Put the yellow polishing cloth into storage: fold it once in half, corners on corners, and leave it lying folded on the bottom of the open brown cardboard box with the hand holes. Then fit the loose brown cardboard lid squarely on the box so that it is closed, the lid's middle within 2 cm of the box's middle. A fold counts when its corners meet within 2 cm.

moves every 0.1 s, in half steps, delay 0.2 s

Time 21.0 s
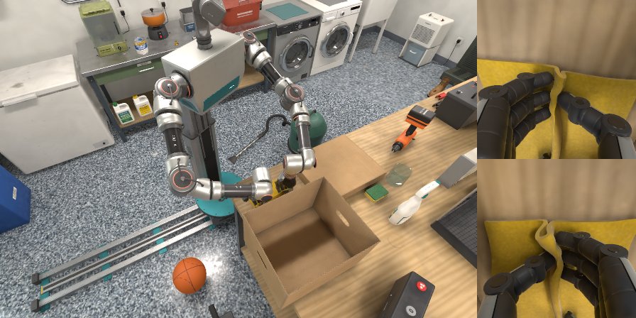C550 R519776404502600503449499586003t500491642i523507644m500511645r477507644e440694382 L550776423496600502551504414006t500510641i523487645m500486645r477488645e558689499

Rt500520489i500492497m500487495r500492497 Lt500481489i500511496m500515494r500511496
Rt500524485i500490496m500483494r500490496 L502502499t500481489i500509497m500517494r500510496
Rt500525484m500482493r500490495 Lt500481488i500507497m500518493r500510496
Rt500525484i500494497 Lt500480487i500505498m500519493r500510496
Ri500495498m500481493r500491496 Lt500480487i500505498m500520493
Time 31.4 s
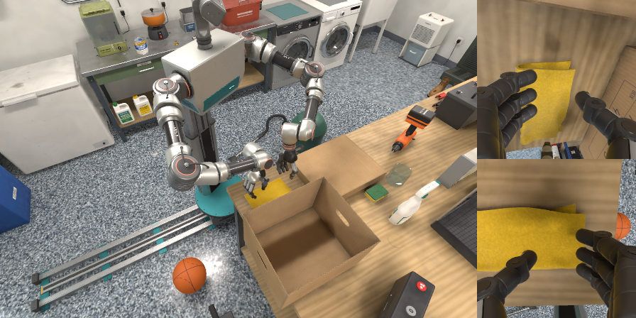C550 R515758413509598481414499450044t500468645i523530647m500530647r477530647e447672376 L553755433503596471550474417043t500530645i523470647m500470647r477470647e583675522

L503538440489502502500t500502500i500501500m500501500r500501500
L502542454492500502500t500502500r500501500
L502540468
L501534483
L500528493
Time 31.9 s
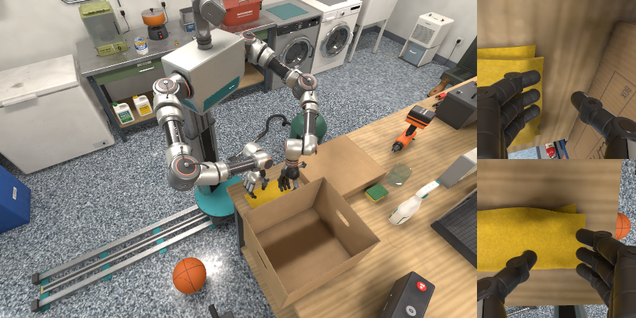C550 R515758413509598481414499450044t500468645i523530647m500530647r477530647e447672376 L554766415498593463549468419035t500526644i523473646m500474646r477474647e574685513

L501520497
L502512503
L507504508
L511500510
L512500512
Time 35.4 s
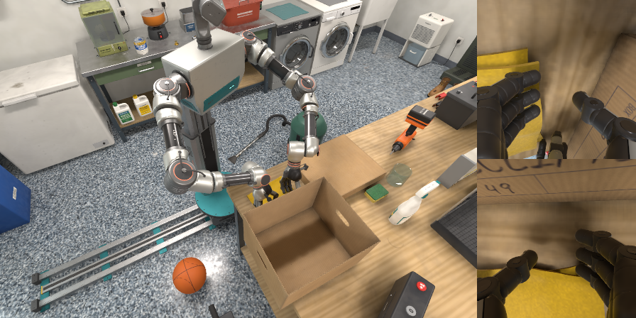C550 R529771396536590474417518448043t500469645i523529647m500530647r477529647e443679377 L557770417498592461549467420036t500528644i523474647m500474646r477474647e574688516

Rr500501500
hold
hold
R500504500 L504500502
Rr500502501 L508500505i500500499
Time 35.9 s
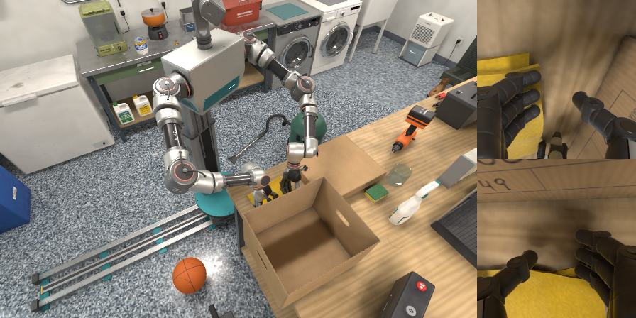C550 R528772397536590474417518448043t500469645i523529647m500530647r477528646e443680377 L557772417498592460549466420036t500528644i523474647m500474646r477474647e574689516

L513502506
Rr500503501 L515502510
L514500508
R500498500 L510498505
R500484500 L505490504
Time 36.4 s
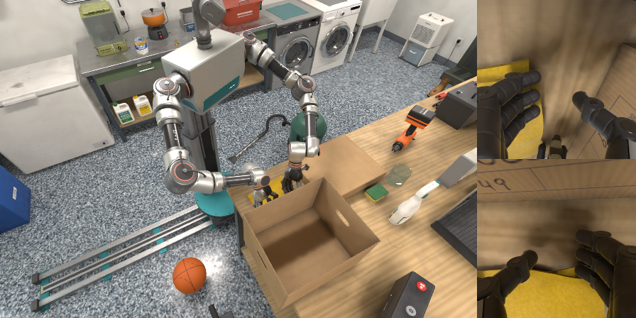C550 R528772397536590474417518447043t500469645i523529647m500530647r477528646e443680377 L559772418499592460549466420036t500528644i523474646m500474646r477474647e575689517

R498468501 L500478504
R491462512501502506500 L500464519
R482464525503502512500r500499500 L501454537
R479470539506504517500 L503448555
R475476543506506522500e525482503 L503442563e543456556
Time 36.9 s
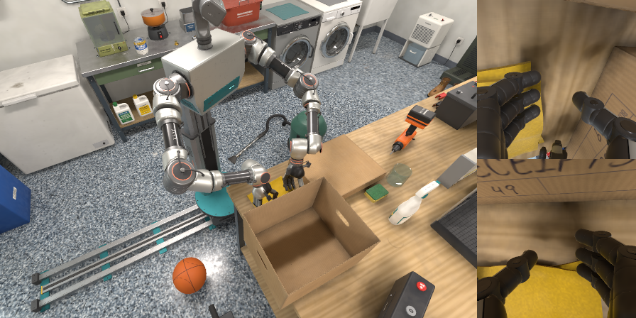C550 R527767398534590474416517448043t500469645i523529647m500530647r477531647e442677376 L561767421499592460549466420036t500528644i523474646m500474646r477474647e578686520

R473478544507506524500e530482503 L503440566e539452556
R472480543507506524500 L502442564
R475484539505504520500 L500452554
R481488530505504516500 L500462542
R489494516503502510500 L500478523
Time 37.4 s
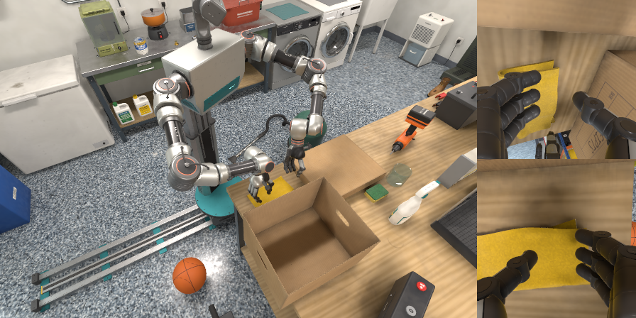C550 R520760409516596479412504453043t500469645i523529647m500530647r477530647e448673377 L561751437499592460549465420036t500528644i523474646m500474646r477474647e589674536

hold
hold
hold
R506502491500500496500 L497512483
R514504480495498489500 L493522465
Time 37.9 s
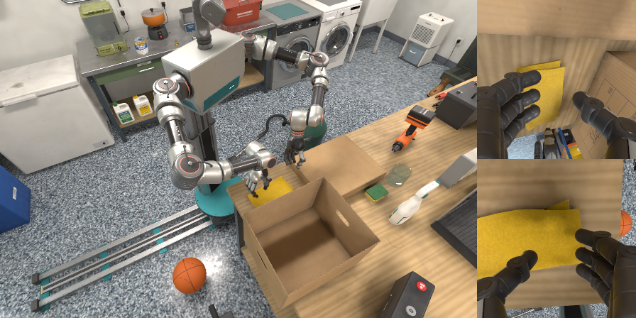C550 R517758413508598481411498454043t500469645i523529647m500530647r477530647e450672377 L562746443499592460549466420036t500528644i523474646m500474646r477474647e592671541

R519508470494496483500 L490532445
R523512465495494480500 L487540433
R524512462495494480500 L485542429500500500500
R524510462494496478500 L486542431500500500500
R523512465494496478500 L487542436
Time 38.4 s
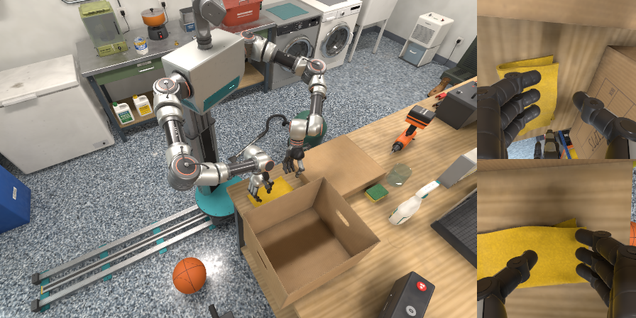C550 R521760407520595478413507451043t500469645i523529647m500530647r477530647e446673376 L559753432498592461549467420036t500528644i523474646m500474646r477474647e587676530

R521518469494496483500 L489542443
R516530476498498489500 L491542459
R510538482499498494500 L493542474
R505534490 L498536485
R502526496 L499528494
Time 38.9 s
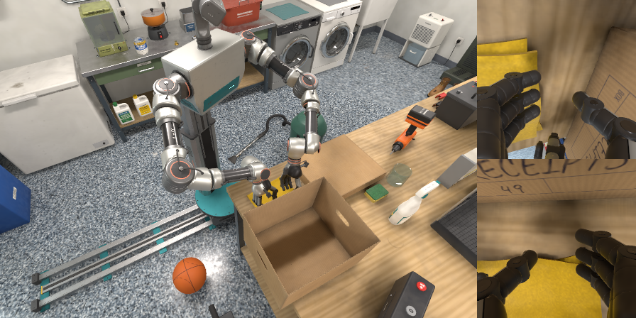C550 R527765398535590475416518448043t500469645i523529647m500530647r477530647e442676376 L556765416498592461549468419036t500528644i523474646m500474646r477474647e575685515

R502520499 L499520498
R500516500e508500502 L500518500500500500500
R500508500e505498501 L501514502
R500506500
L507502503i500500501
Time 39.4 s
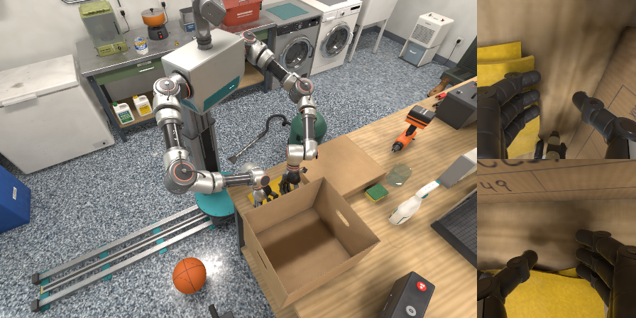C550 R528772396537589474417519447043t500469645i523529647m500530647r477530647e443679377 L555772414498592461549467419036t500528644i523474646m500474646r477474647e571690513

R500504500 L511502507i500499501
L514502508
L514502508i500498501
L511502507
L508502505i500497501
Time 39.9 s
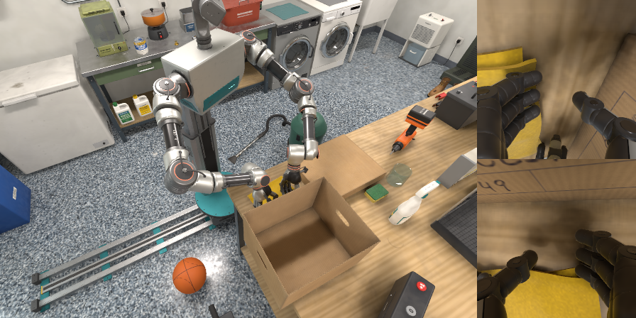C550 R528772396537589474417519447043t500469645i523529647m500530647r477529646e443679377 L557773415498592461549467419036t500528644i523475646m500474646r477474647e572690514

hold
Rr500502501
Li500496501
hold
R500502500
R499494498
R501484497 L500500500i500495501
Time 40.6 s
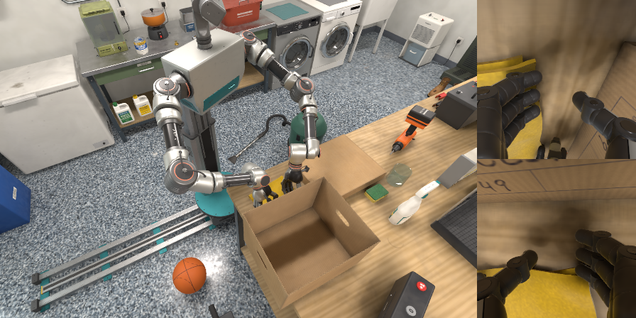C550 R528772396537589474417519447043t500469645i523529647m500530647r477529646e443679377 L559773416498592461549467419036t500528644i523475646m500474646r477474647e573690515

R502474499501502502500 L500492500
R497466507502502503500r500499500 L501480502
R487464524503502512500 L501466513
R478468544506506522500 L503456528i500502500
R473472559508508528500 L507452547e541460541
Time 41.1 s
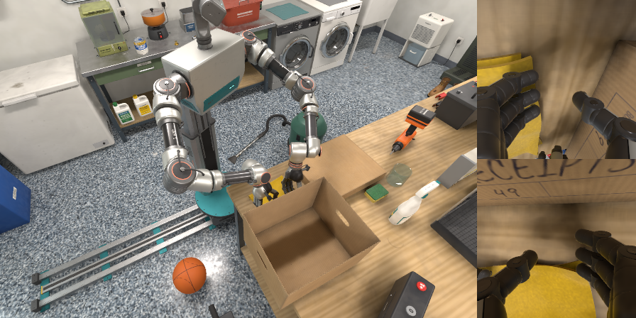C550 R527766397534591475416517448043t500469645i523529647m500530647r477530647e442677376 L559770417498592461549467419036t500528644i523471647m500474646r477474647e574688516

R472474562509506530500 L509452560i500503499
R476478552508504525500 L507452566
R482482539505504520500 L508454568
R489490521 L507454566
R497498507502502503500 L506454564
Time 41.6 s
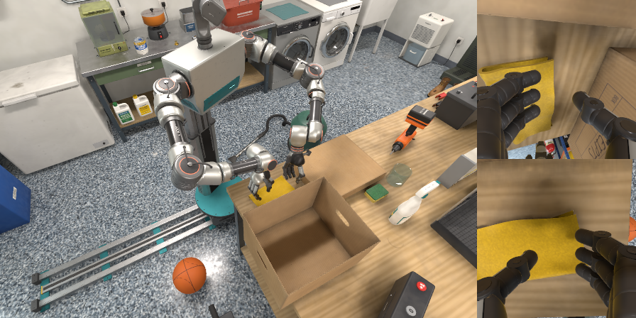C550 R520759412511597480411500454043t500469645i523529647m500529647r477529647e450673377 L561757432498592461549466420036t500528644i523474646m500474646r477474647e585679528

L505462555
L506472541
L504484521
hold
hold
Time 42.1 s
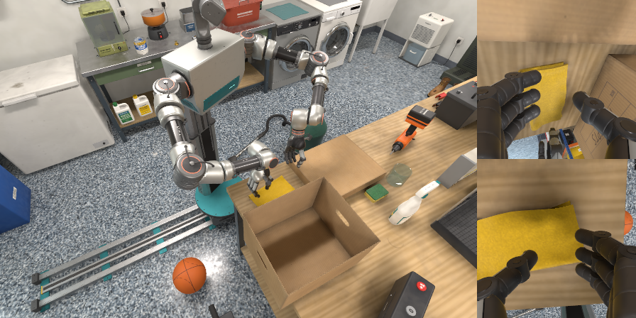C550 R519758414508598481411498455043t500469645i523529647m500529647r477529647e452673378 L563746446498592461549467420036t500528644i523474646m500474646r477474647e592671543

hold
hold
R497500499
R495500499 B501502500
R493500497 B501504500
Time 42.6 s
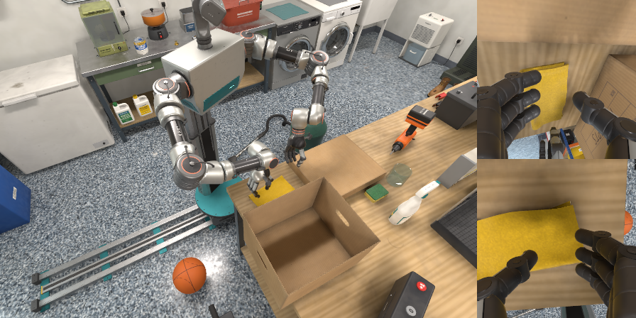C550 R519758413508598481411498455043t500469645i523529647m500529647r477529647e452673378 L563746446498592461549467419036t500528644i523474646m500474646r477474647e592671544

R492500495 B502505500
R491500496 B503505500
R489500493 B503506500
R485500490 B503508500
R482500490e487490494 B504509500
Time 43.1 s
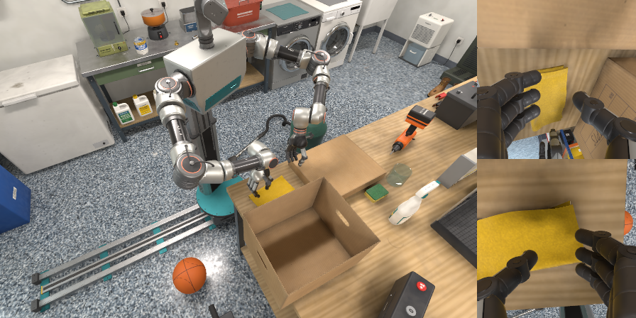C550 R519758414508598481411498455043t500469645i523529647m500529647r477529647e451673378 L565746448498592461549467419036t500528644i523474646m500474646r477474647e594671545

R480500491 B505510500
R479500489 B504511500
R479500489 B505512500
R477500488 B506512500
R476500487 B506513500
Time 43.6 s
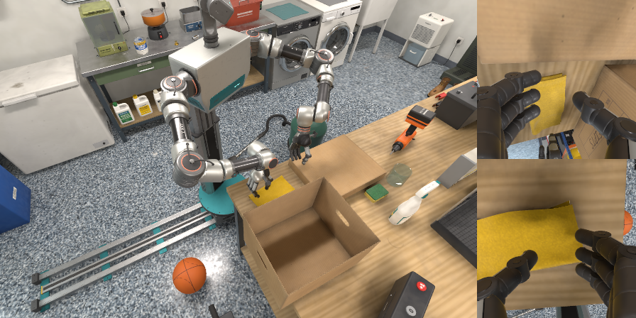C550 R519758414508598481411498455043t500469645i523529647m500529647r477529647e451671379 L570746450498592461549467419036t500528644i523474646m500474646r477474647e599671548

R475500485 B506514500
R473500486 B506514500
R473500486 B506514500
R472500484 B506514500
R469500484 B507515500
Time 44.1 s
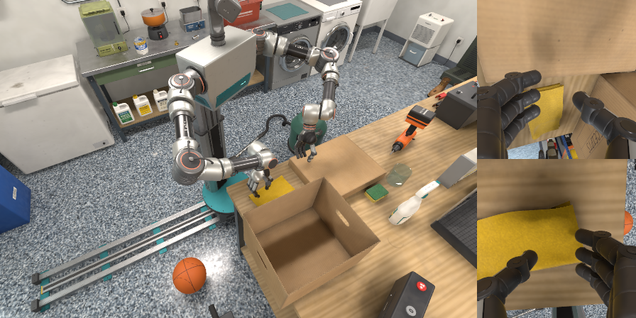C550 R519758414508598481411498455043t500469645i523529647m500529647r477529647e451670381 L577746454498592461549467419036t500528644i523474646m500474646r477474647e607671551

R470500485 L500500500 B507515500
R473502486 B506515500
R473500486 B506515500
R472500484 B507515500
R473500486 B507514500
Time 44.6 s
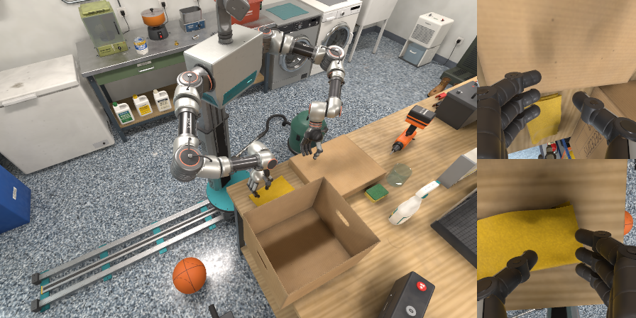C550 R519758414508598481411498455043t500469645i523529647m500529647r477529647e449669384 L586746458498592461549467419036t500528644i523474646m500474646r477474647e615671556

R475500485 B506513500
R475500485 B505513500
R476500487 B505512500
R476500491 B505511500
R480500491 B505511500
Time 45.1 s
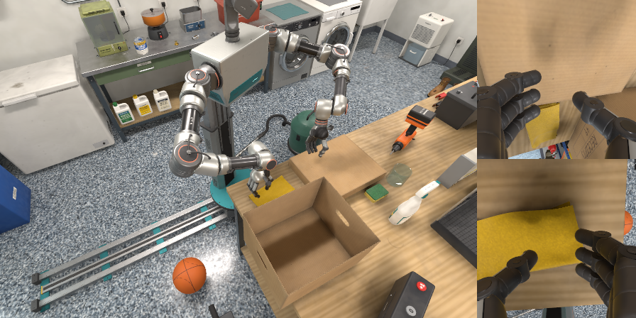C550 R519758413508598481411498455043t500469645i523529647m500530647r477529647e448668387 L593746462498592461549467419036t500528644i523474646m500474646r477474647e622671560

R482500490 B505510500
R484500489 B503509500
R485500490 B503508500
R485500495 B504506500
R488500496e491494501 B502505500
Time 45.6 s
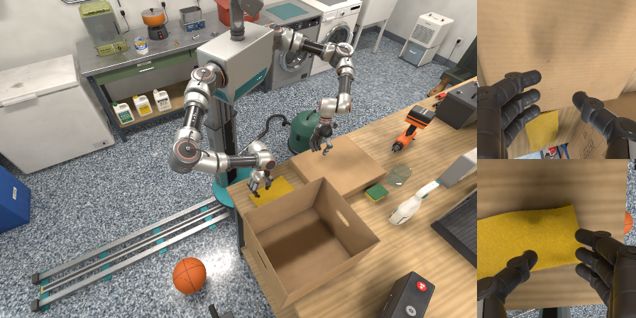C550 R519758413508598481411498455043t500469645i523529647m500530647r477529647e447667391 L599746465498592461549467419036t500528644i523474646m500474646r477474647e628671562

R491502494e496492500 B501505500
B502503500
R497500499
hold
hold
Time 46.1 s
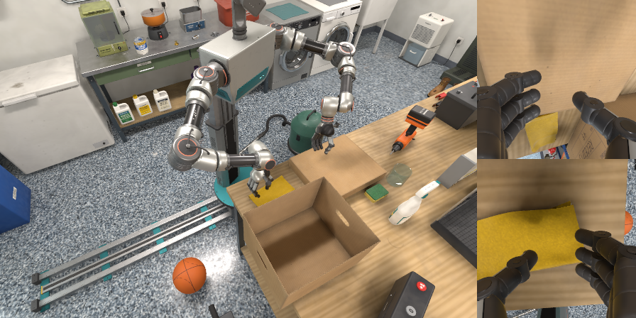C550 R519758414508598481411498455043t500469645i523529647m500529647r477529647e447665392 L601746466498592461549467419036t500528644i523474646m500474646r477474647e631671564

hold
hold
hold
R503512498504496502500t500499500i500501500m500501500r500501500
R505526497509492506500t500498500i500502500m500502500r500502500
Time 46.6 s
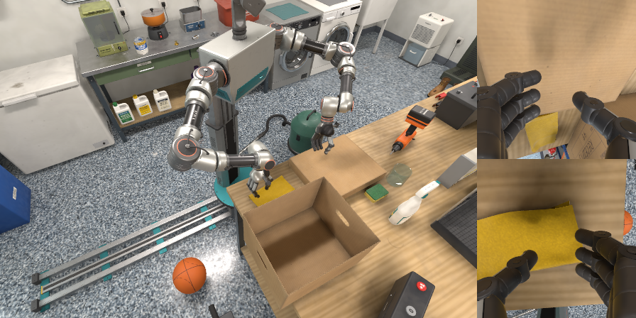C550 R519758413508598481411498455043t500469645i523529647m500529647r477529647e447665392 L601746466498592461549467419036t500528644i523474646m500474646r477474647e631671564

R504540495515486510500
R506550494519482512500
R507548496516484511500i500501500
R505540497512490509500
R502530499507496503500
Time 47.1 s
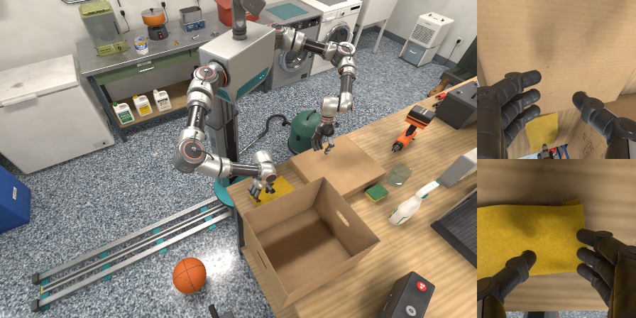C550 R520768413501600493417497444046t500467645i523531647m500531647r477531647e451669392 L601746466498592461549467419036t500528644i523474646m500474646r477474647e631671564

R500522500
R500514500
R500510500
Rt500499500m500501500
Rt500499499i500501499r500501499
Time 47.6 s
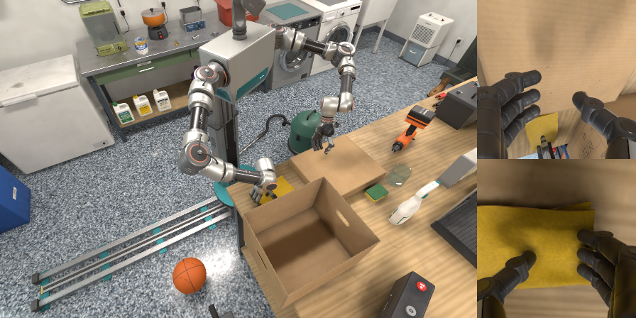C550 R520775413498600498419497442046t500467645i523531647m500531647r477531647e454672393 L601746466498592461549467419036t500528644i523474646m500474646r477474647e631671564

R500504500
Rm500501499
Rm500500499
Rt500504500i500498500m500497500r500498500
Rt500510499i500495500m500494500r500495500
Rt500516496i500491499m500491499r500491499
Rt500519495i500490498m500489498r500490498
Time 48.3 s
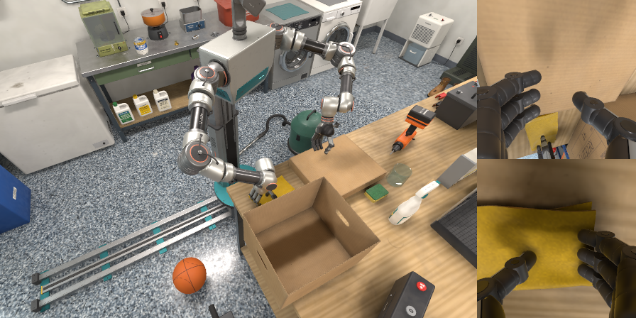C550 R521775413499600498419497442045t500469644i523532646m500531646r477532646e454673393 L601746466498592461549467419036t500528644i523474646m500474646r477474647e631671564

Rt500516495i500490498m500490498r500490498
Rt500508498i500493499m500493499r500493499
R503502501t500501501i500496500m500496500r500496500
Rt500497503i500499501m500498501r500499501
R501500502t500496503m500499501
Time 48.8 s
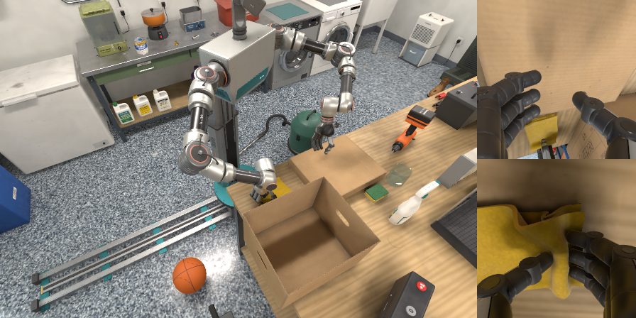C550 R521775413498600497419497442014t500487640i523519644m500519645r477519644e454673393 L601746466498592461549467419036t500528644i523474646m500474646r477474647e631671564

R501500502t500498502m500498501r500499501
R503502501t500502500i500498500m500497500r500498500
Rt500505499i500496500m500496499r500496500
R503502501t500512496i500492499m500492498r500492499
Rt500517492i500490497m500489496r500490497
